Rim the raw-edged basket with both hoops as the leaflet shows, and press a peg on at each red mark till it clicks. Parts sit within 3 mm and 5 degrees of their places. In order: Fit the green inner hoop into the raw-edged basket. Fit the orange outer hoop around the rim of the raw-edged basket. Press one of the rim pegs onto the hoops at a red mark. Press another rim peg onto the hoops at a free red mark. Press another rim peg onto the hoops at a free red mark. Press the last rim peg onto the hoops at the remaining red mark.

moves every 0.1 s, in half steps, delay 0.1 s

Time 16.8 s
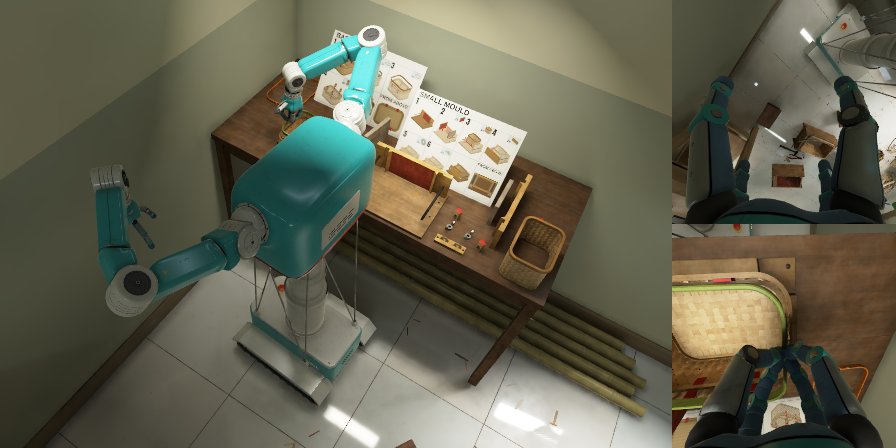C554 R474835616493599508481491598002t500494621i508500622m500508623r493500623e544760632 L376794451500600500558500581126t500573623i573500623m500427623r427500623e402757385

R500514500
R500512500
Rt500530472m500458442r541501441
hold
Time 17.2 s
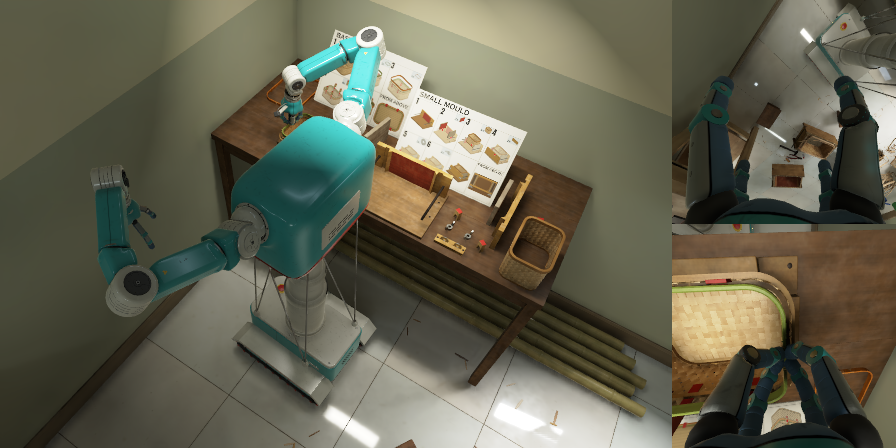C554 R474837616494600508481491598002t500494621i508500622m500509623r493500623e543760632 L376794451500600500558500581126t500573623i573500623m500427623r427500623e402757385

hold
R500484500
R500470500
R500468500
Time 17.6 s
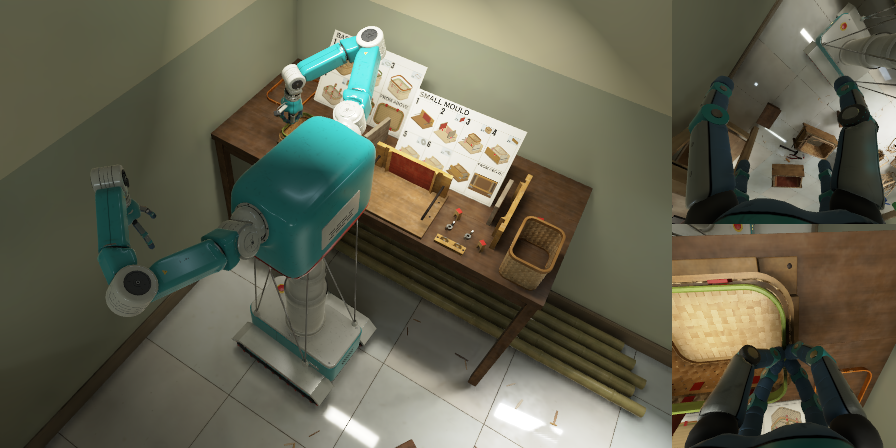C554 R474835616494600508481491598002t500494621i508500622m500508623r493500623e543760632 L376794451500600500558500581126t500573623i573500623m500427623r427500623e402757385

R502474499
hold
R502492499
hold
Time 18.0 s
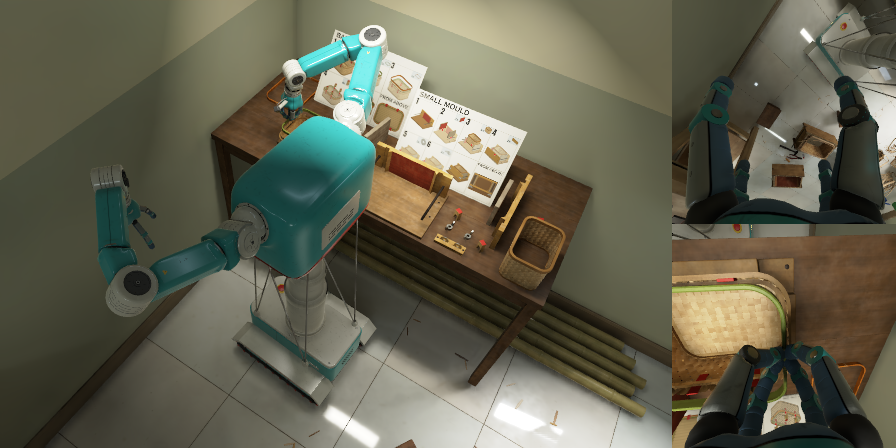C554 R474831616493599508481491598002t500494621i508500622m500508623r493500623e545759631 L376794451500600500558500581126t500573623i573500623m500427623r427500623e402757385

hold
R500498500
hold
R500502500
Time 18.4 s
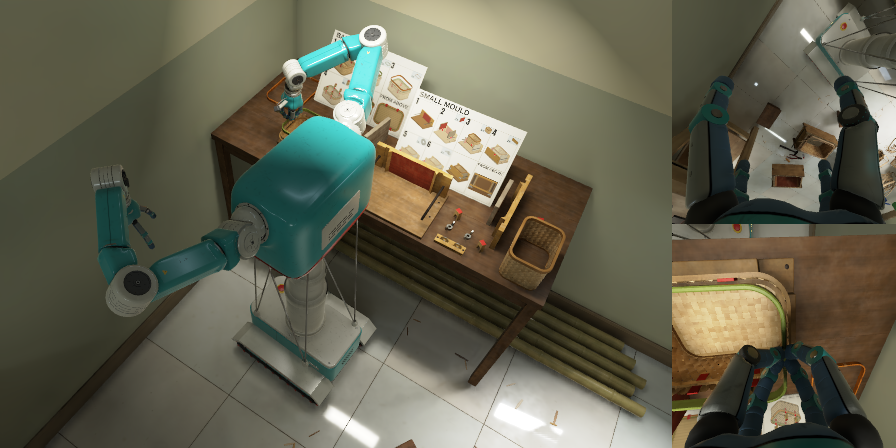C554 R474831616493599508481491598002t500494621i508500622m500508623r493500623e545759631 L376794451500600500558500581126t500573623i573500623m500427623r427500623e402757385

R496510502503498501500t500530473i458501445m500458441r541501441e490500502
R496516502e488502503
R497516499501498502500e495500502
R502516499e496504502
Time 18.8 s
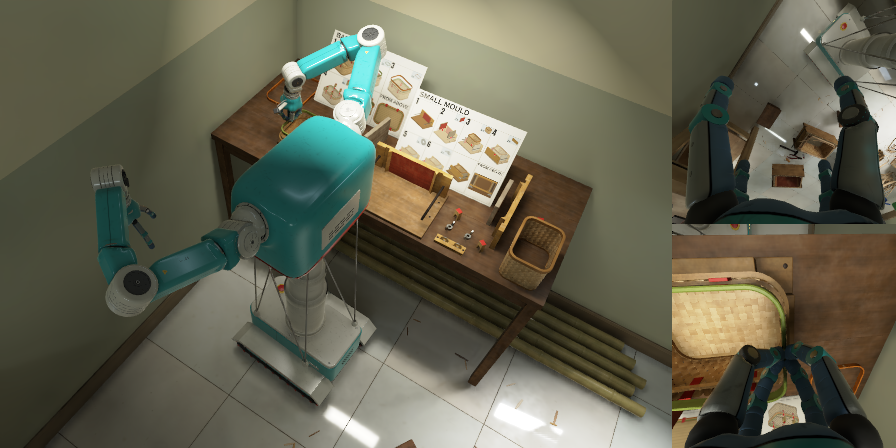C554 R473835616492599509480490597002t500494621i508500622m500508623r493500623e544759632 L376794451500600500558500581126t500573623i573500623m500427623r427500623e402757385

R502514499
R500510500
hold
hold
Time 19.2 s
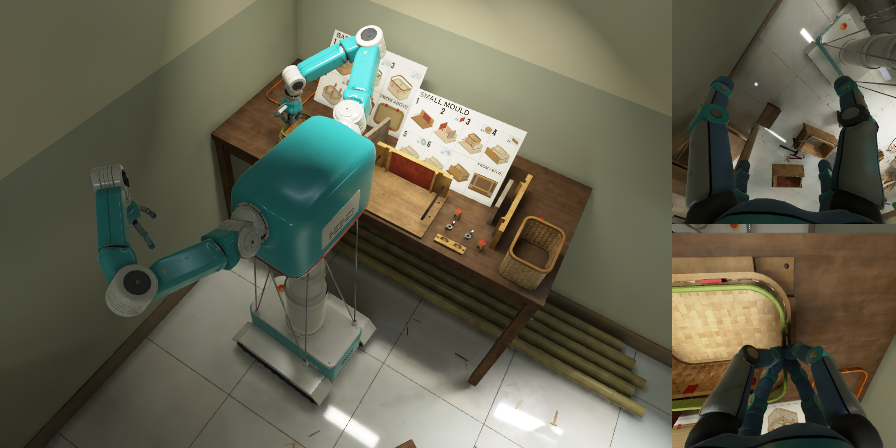C554 R473837616492599509480490597002t500494621i508500622m500508623r493500623e543760632 L376794451500600500558500581126t500573623i573500623m500427623r427500623e402757385

R502498499
hold
Rt500517489i471501477m500470475r530501475
Rt500499500i499500500m500499500r501500500
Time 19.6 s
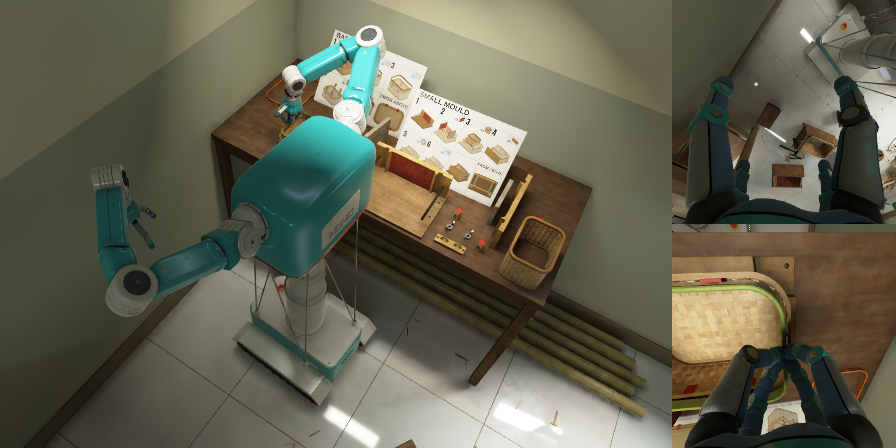C554 R473837616492599509480490597002t500494621i508500622m500508623r493500623e543760632 L376794451500600500558500581126t500573623i573500623m500427623r427500623e402757385

Rt500499500i501500500m500501500r499500500
Rt500498500i502500500m500502500r497500500
Rt500497499i503500499m500503499r497500499
Rr497500499
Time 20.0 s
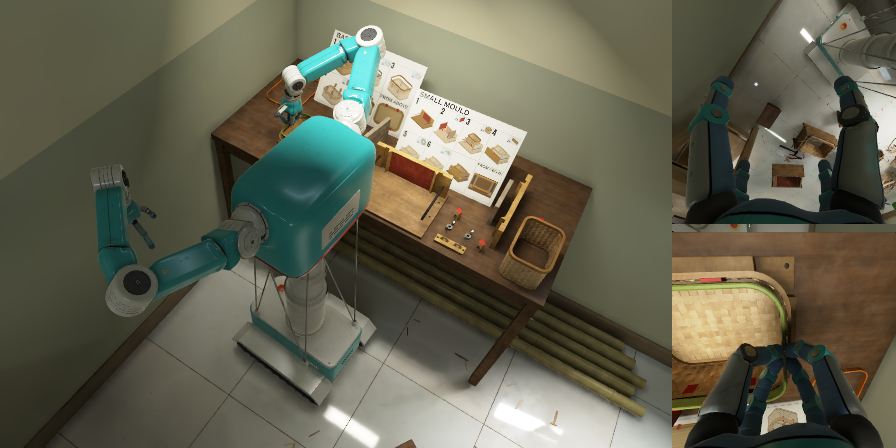C554 R473837616492599509480490597008t500490622i511500623m500511624r490500623e543760632 L376794451500600500558500581126t500573623i573500623m500427623r427500623e402757385

Rt500498499i502500499m500502499
hold
R502486499t500494501i507500500m500506500r493500500
R500468500500498500500r493500501
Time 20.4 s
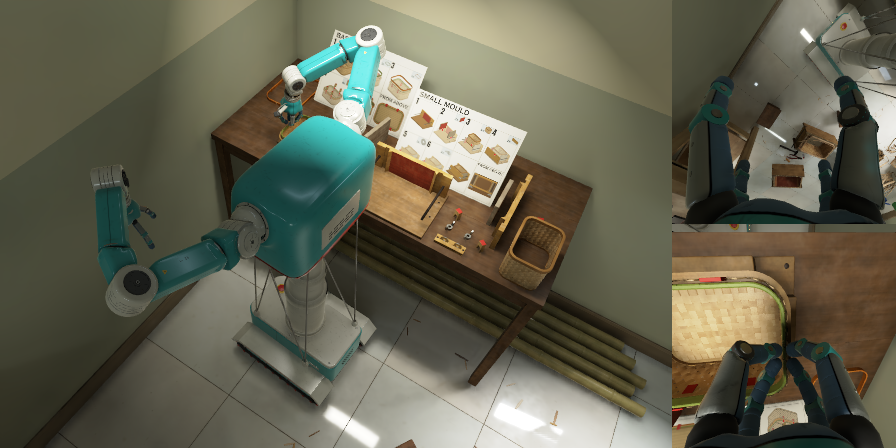C554 R474836616492599509480490597015t500486621i514500622m500514622r487500622e543759632 L376794451500600500558500581126t500573623i573500623m500427623r427500623e402757385

R497456512499486498500t500494502i506500501m500506501r493500501
R491458533499468498500t500496501i504500501
R486476557498452496500
R483502574498444496500
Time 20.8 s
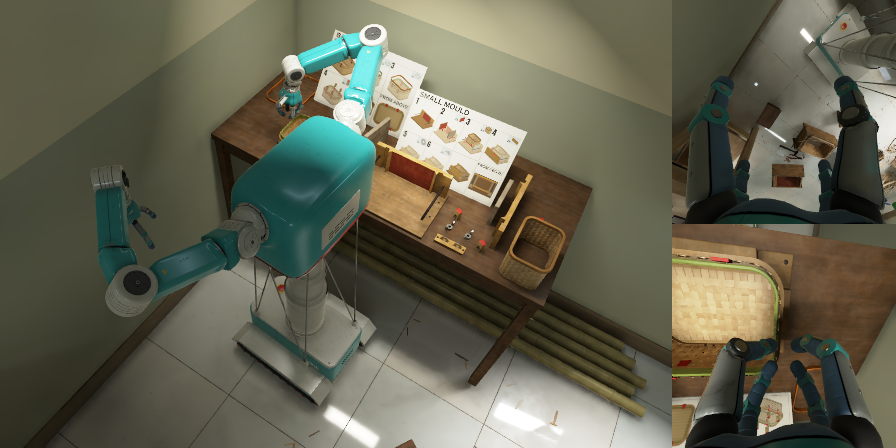C554 R472829621491599507464490593026t500481623i520500623m500520623r480500623e545758631 L376794451500600500558500581126t500573623i573500623m500427623r427500623e402757385

R480520582498440496500m500501500
R479526584498438496500
R479524584500440496500
R478524582500440496500
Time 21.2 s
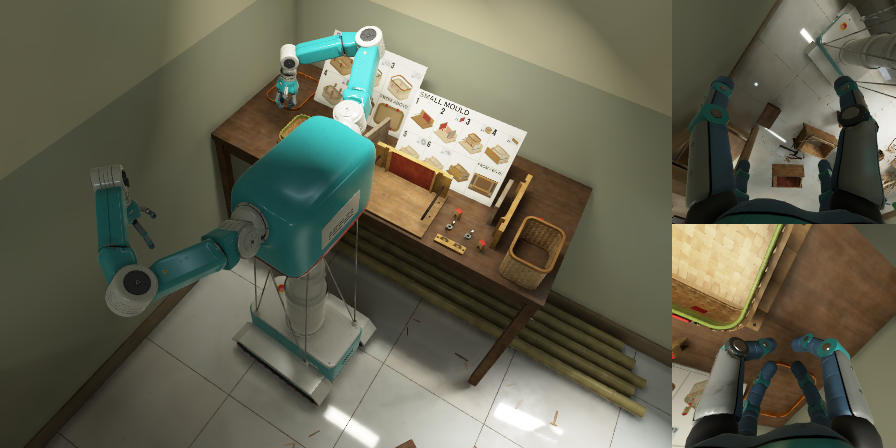C554 R468834638493600501428494569028t500480623i520500623m500520623r480500623e543760632 L376794451500600500558500581126t500573623i573500623m500427623r427500623e402757385

R478524582500438496500
R479524584502438495500e450522510
R479524584502438495500e444522508
R479524584503438497500
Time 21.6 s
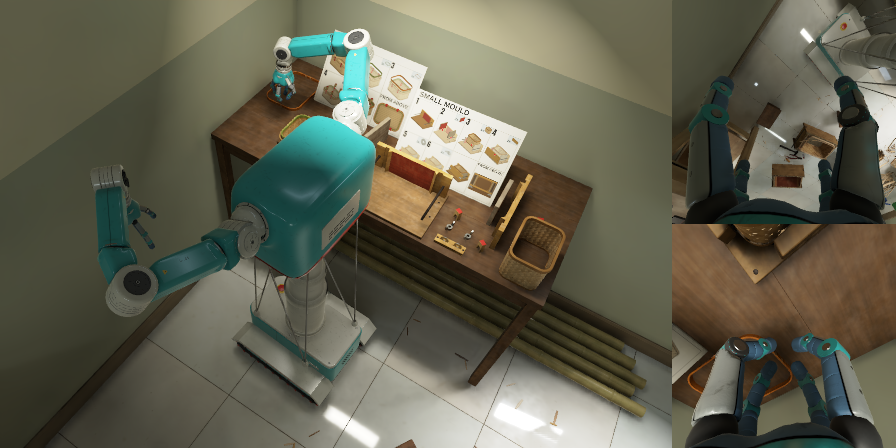C554 R463839656496600499405497531028t500480623i520500623m500521623r480500623e533765635 L376794451500600500558500581126t500573623i573500623m500427623r427500623e402757385

R481528579503442497500
R484534567505446496500
R488536547505454496500
R495534527504466498500
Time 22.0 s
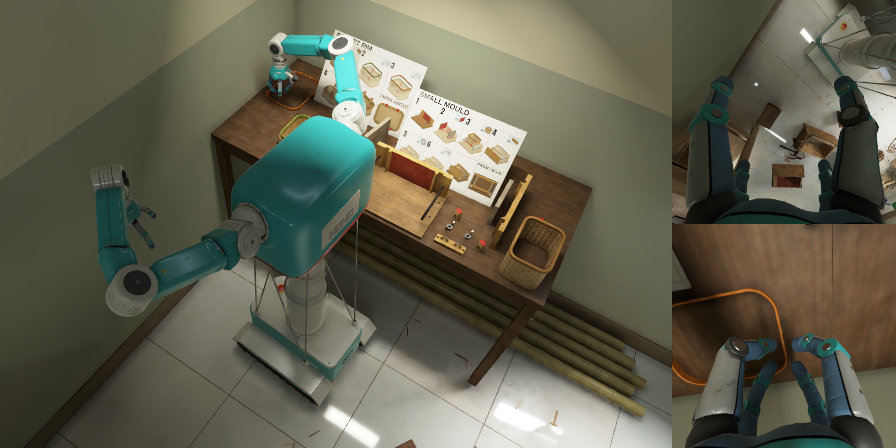C554 R459848673500600499401500486028t500480623i520500623m500521623r480500623e518774636 L376794451500600500558500581126t500573623i573500623m500427623r427500623e402757385

R499526512502478499500
hold
hold
hold
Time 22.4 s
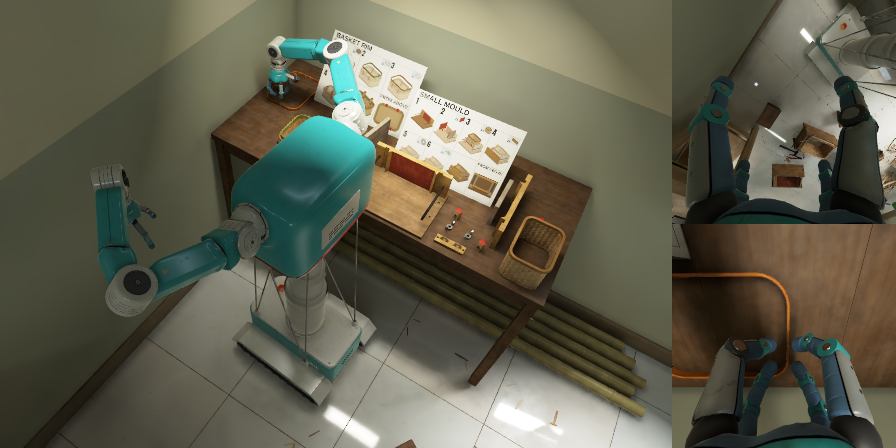C554 R459851674501600500403500477028t500480623i520500623m500521623r480500623e517777636 L376794451500600500558500581126t500573623i573500623m500427623r427500623e402757385

R499516498501496502500
R497538499501492502500
R495552498500490500500
R495556498500490500500
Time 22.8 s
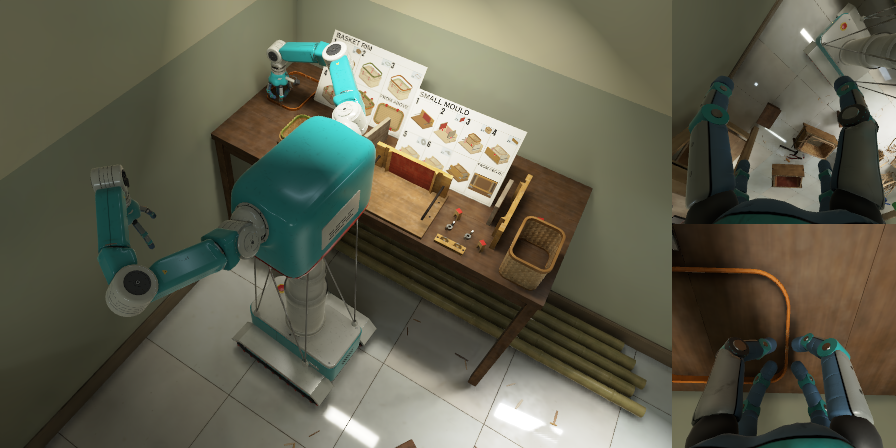C554 R458857674500600500404500473028t500480623i520500623m500521623r480500623e516779636 L376794451500600500558500581126t500573623i573500623m500427623r427500623e402757385

R497546499e485524496
R500534500t500504500i496500500m500496500r505500500e488516497
R501518497i495500500m500495500
R503510497t500504500m500495500r505500500
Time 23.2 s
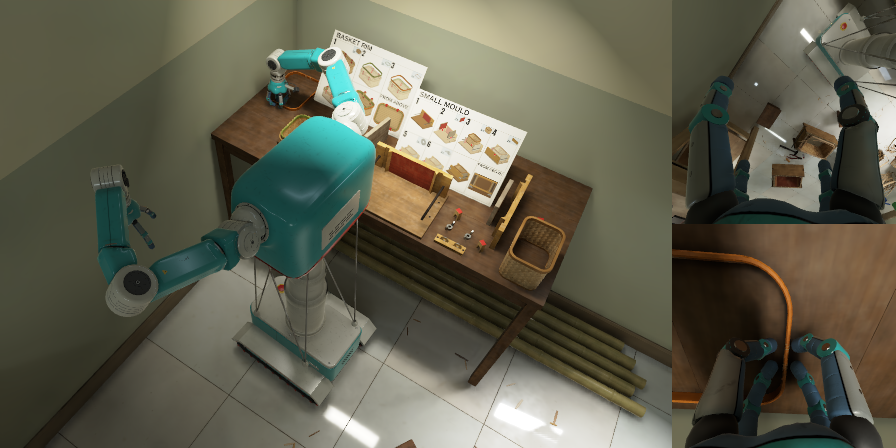C554 R457865674499600500405499470022t500483623i518500623m500518623r482500623e512785635 L376794450500600500558500581126t500573623i573500623m500427623r427500623e402757385

Rt500504500i496500500m500495500r505500500
R504510500t500504500i496500500m500495500r505500500
Rt500504500i496500500m500495500r505500500
Rt500504500i496500500m500495500r505500500
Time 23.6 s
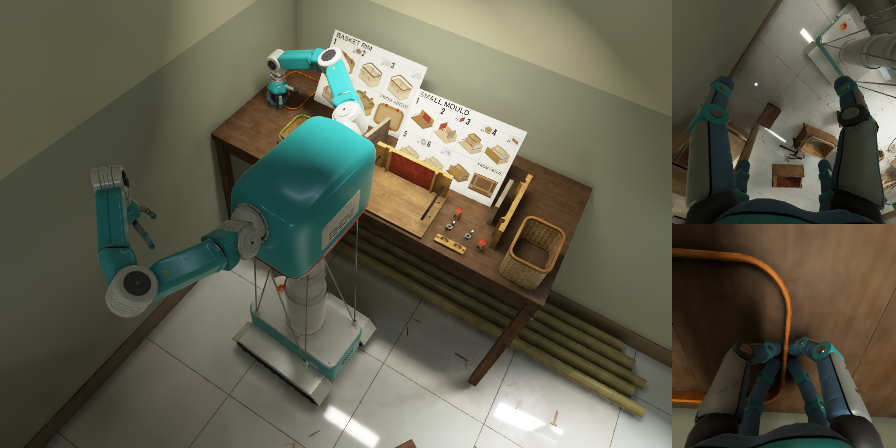C554 R457865674499600501405499470014t500487623i514500623m500513623r487500623e512785635 L376794450500600500558500581126t500573623i573500623m500427623r427500623e402757385

Rt500504500i496500500m500495500r505500500
Rt500504500i496500500m500495500r501500500
Rt500505500i501500500m500500499
Rt500514491i479500487m500479486r522500486
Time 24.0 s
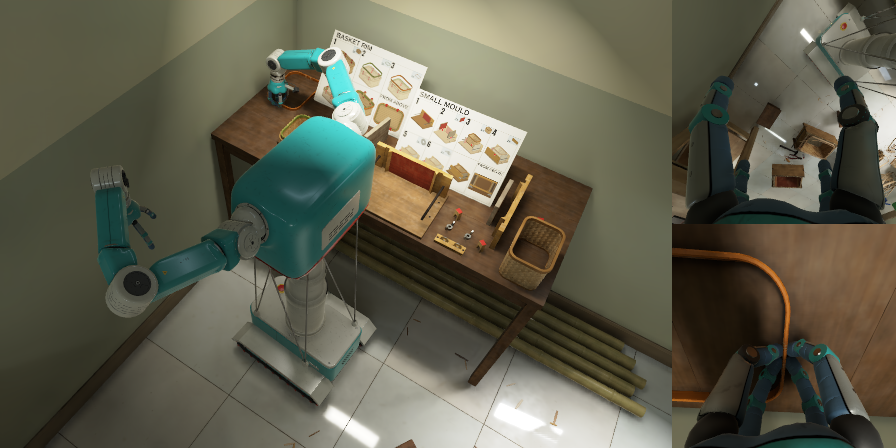C554 R457865674499600501405499470007t500490623i512500623m500510624r489500624e512785635 L376794450500600500558500581126t500573623i573500623m500427623r427500623e402757385

R505508498t500526478i463500466m500463464r539500464
R501490497t500532465i457500446m500457444r542500445
R500466496t500532467i459500448m500458446r541500447
R502430499t500531468i460500449m500459447r540500448
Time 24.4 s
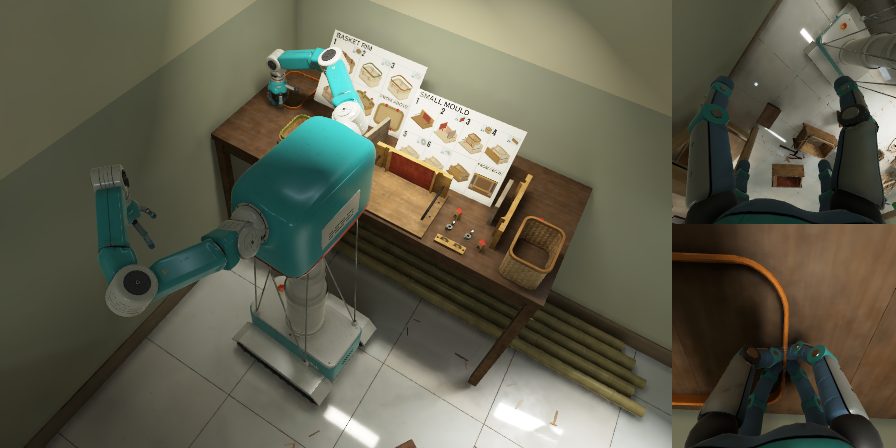C554 R457863674500600500405500470000t500494621i508500621m500507621r493500621e513783636 L376794451500600500558500581126t500573623i573500623m500427623r427500623e402757385

R502402499i460500450m500459448
R500384500
R497378499e514438496
R499374498500504500500
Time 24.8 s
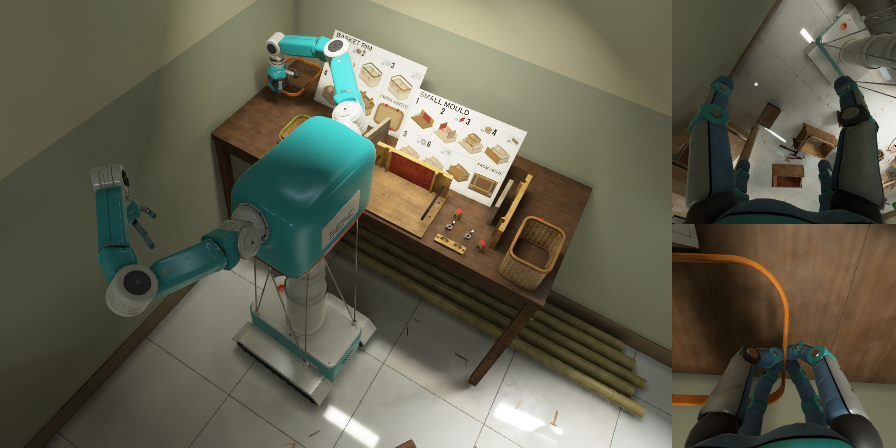C554 R457844674500600500405500470000t500494621i508500621m500507621r493500621e517775636 L376794451500600500558500581126t500573623i573500623m500427623r427500623e402757385

R502380495500512500500
R509400476498532501500
R512426455498554501500
R520464434498564501500
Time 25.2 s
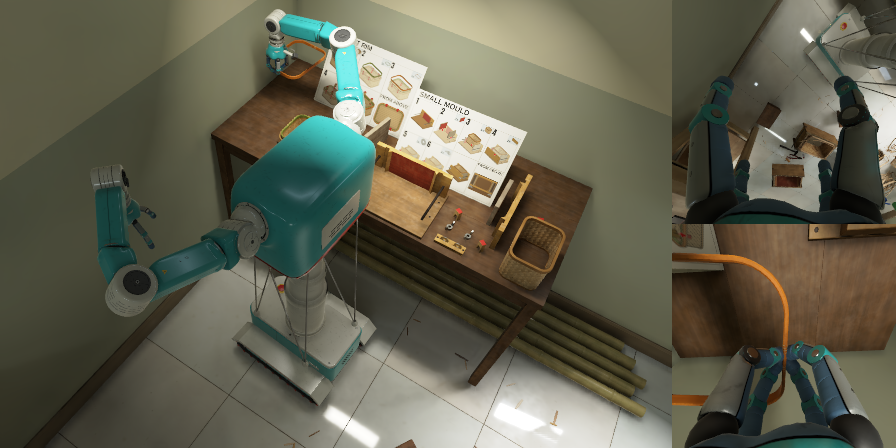C554 R458821671499600500401499486000t500494621i508500621m500507621r493500621e520764635 L376794451500600500558500581126t500573623i573500623m500427623r427500623e402756385

R525496419499566503500e558474493
R528514411499566503500
R527518409499566503500
R527520409499566503500
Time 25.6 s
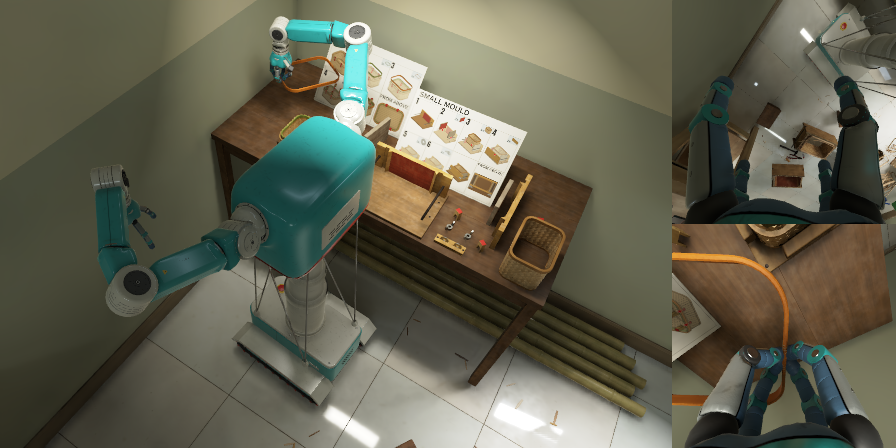C554 R463820653498600501406498534000t500494621i508500621m500507621r493500621e532758633 L376794451500600500558500581126t500573623i573500623m500427623r427500623e402757385

R526520411499566503500
R526520411499566503500
R527520413499564503500
R524518417499562503500
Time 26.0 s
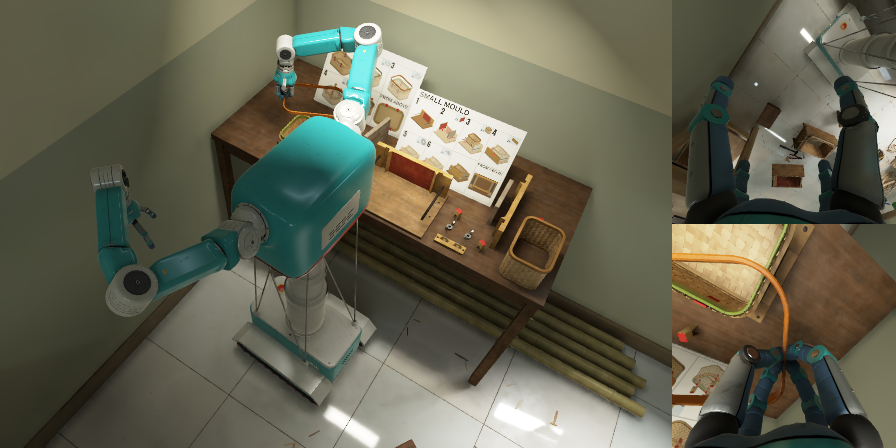C554 R468825635496600502432496573000t500494621i508500621m500507621r493500621e541757632 L376794451500600500558500581126t500573623i573500623m500427623r427500623e402757385

R523516424499558503500
R518512439499546503500
R513508457500532500500
R507504477500518500500
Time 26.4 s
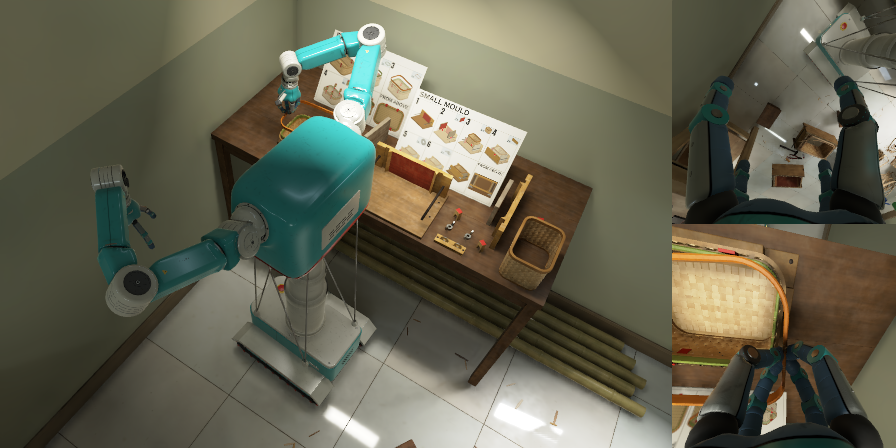C554 R472829620496600504464495593000t500494621i508500621m500507621r493500621e544757631 L376794451500600500558500581126t500573623i573500623m500427623r427500623e402757385

hold
hold
hold
hold
hold
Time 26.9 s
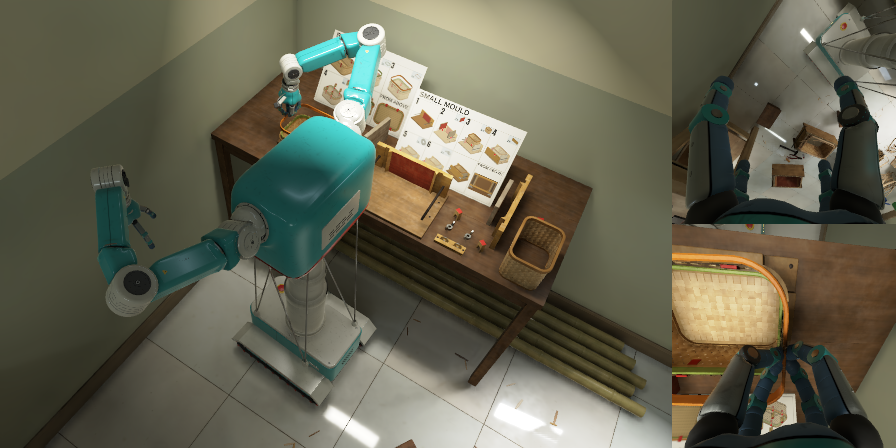C554 R473829618496600504469495595000t500494621i508500621m500507621r493500621e544757631 L376794451500600500558500581126t500573623i573500623m500427623r427500623e402757385

R501498502
hold
Rr540501450
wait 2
R497508499500504500500
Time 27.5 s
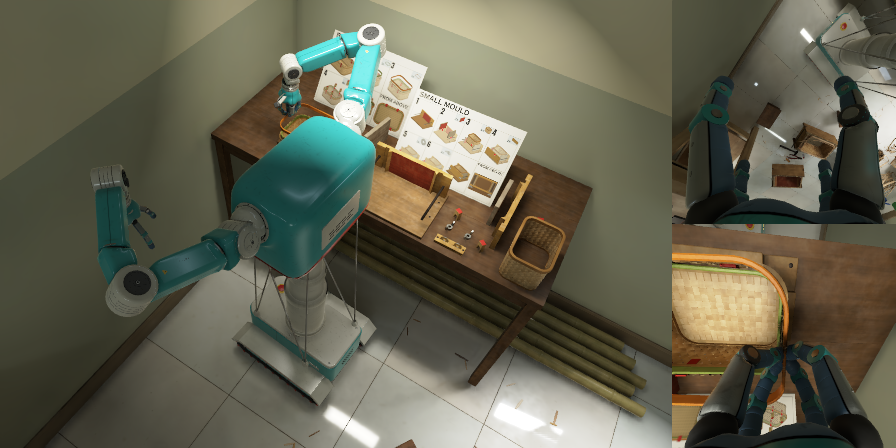C554 R473829618496600504469495595000t500494621i508500621m500507621r493500621e544757631 L376794451500600500558500581126t500573623i573500623m500427623r427500623e402757385

R494518501500508500500
R494520501
R498518501e490502502
R502514499e494498501
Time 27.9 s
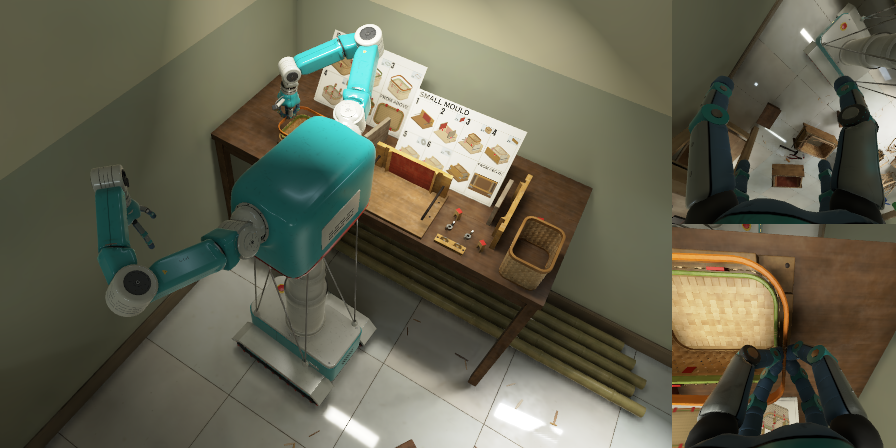C554 R472834619496600504472495596000t500494621i508500621m500507621r493500621e541758632 L376794451500600500558500581126t500573623i573500623m500427623r427500623e402757385

R500512500
R500514500
R502512499
R502506499
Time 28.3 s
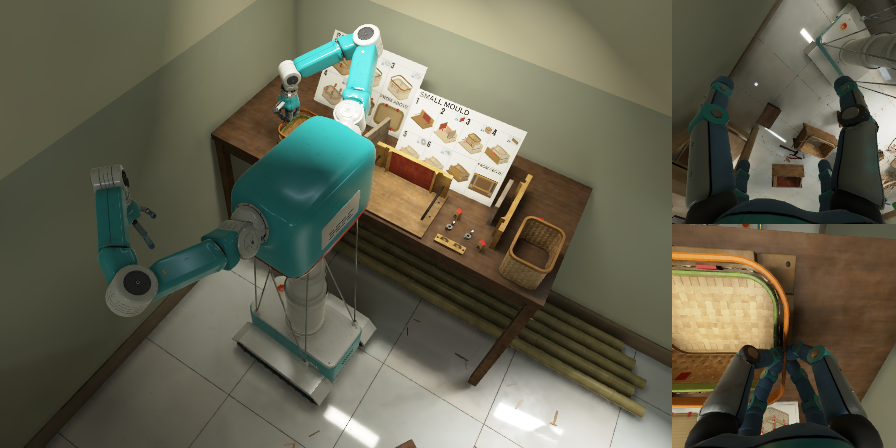C554 R472837619496600504473495596000t500494621i508500621m500507621r493500621e540759632 L376794451500600500558500581126t500573623i573500623m500427623r427500623e402757385

R500500500501500502500
R500498500
hold
R502496499
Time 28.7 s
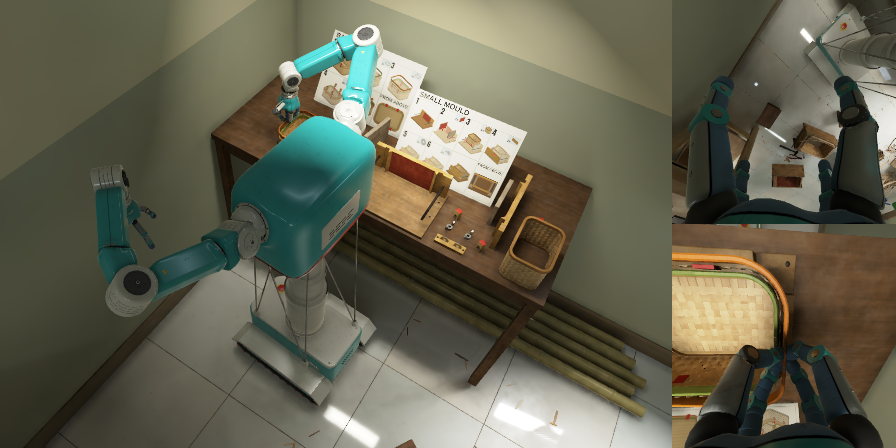C554 R472837619496600504473495596000t500494621i508500621m500507621r493500621e540759633 L376794451500600500558500581126t500573623i573500623m500427623r427500623e402757385

R502484499
R499470498
R499466498
R500472500i460501450r540501450
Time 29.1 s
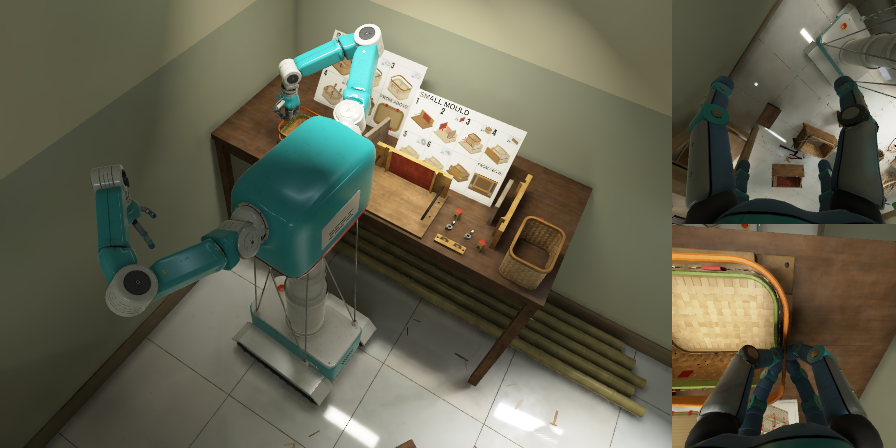C554 R472833618495600505472494596000t500494621i508500621m500507621r493500621e542758632 L376794451500600500558500581126t500573623i573500623m500427623r427500623e402757385

R502484499i460501450r540501450
R502492499i460501450r540501450
Ri460501450r540501450
Ri460501450r540501450
